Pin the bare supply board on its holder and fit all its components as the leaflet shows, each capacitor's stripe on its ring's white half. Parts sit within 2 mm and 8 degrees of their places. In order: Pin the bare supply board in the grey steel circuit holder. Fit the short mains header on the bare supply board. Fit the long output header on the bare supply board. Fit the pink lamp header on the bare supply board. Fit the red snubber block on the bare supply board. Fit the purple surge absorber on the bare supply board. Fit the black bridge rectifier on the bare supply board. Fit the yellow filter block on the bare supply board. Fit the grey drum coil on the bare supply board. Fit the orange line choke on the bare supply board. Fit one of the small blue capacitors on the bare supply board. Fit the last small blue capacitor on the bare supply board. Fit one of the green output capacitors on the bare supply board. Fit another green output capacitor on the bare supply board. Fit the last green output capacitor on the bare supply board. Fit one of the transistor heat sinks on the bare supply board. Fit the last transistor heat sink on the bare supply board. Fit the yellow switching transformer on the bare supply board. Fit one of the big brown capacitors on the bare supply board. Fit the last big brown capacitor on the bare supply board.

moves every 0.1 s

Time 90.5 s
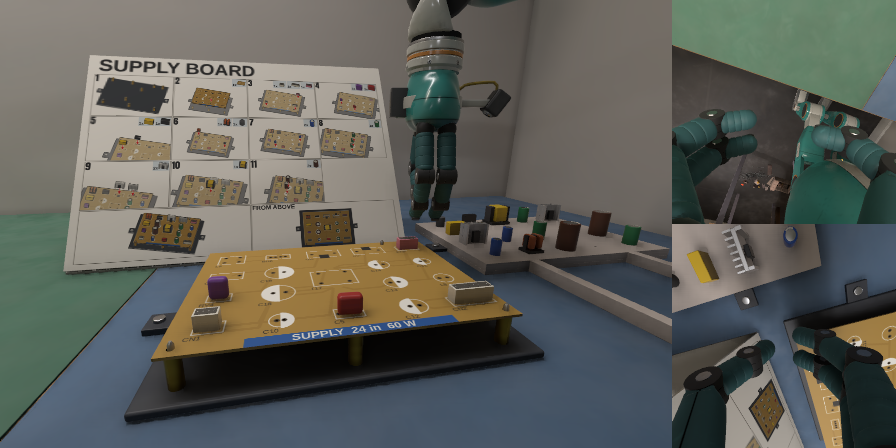C515 R529516341500600500499500400015t500483646i512516647m488516646e594449304 L412484251500600500589500546043t500531630i512471630m488471631e377427184 E489515

R541501543501490500500
R540501543501491499500
R538501543501491499500
R536502541500492500500
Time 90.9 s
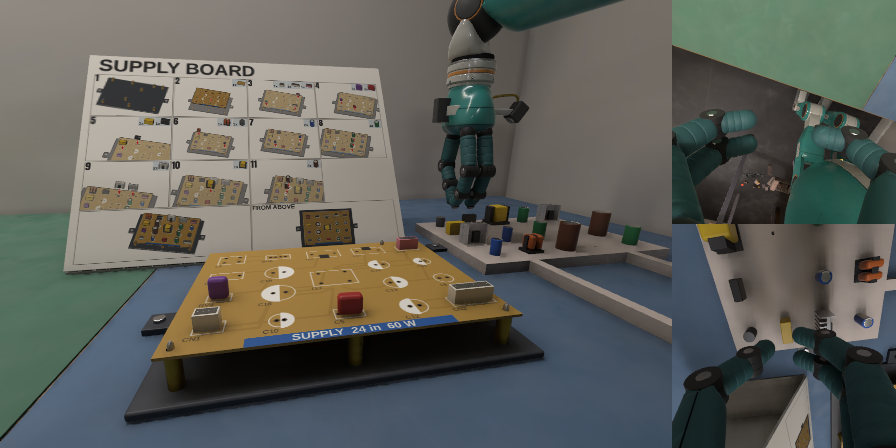C515 R547517360500600500513500401015t500483646i512516647m488516646e596452303 L412484251500600500589500546043t500531630i512471630m488471631e377427184 E489515

R529506533500493500500
R518512520
R508511510501498499500
hold
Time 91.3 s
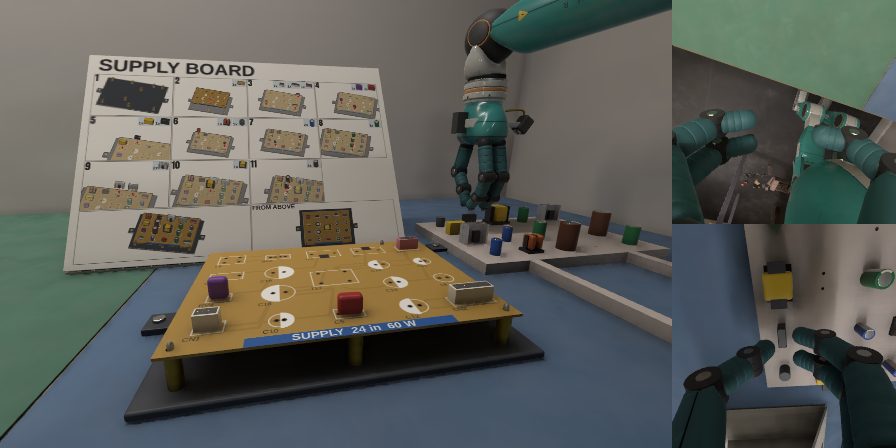C515 R556520370500600499520499402015t500483646i512516647m488516646e593456305 L412484251500600500589500546043t500531630i512471630m488471631e377427184 E489515

R500501500
R500500500501500500500
hold
hold
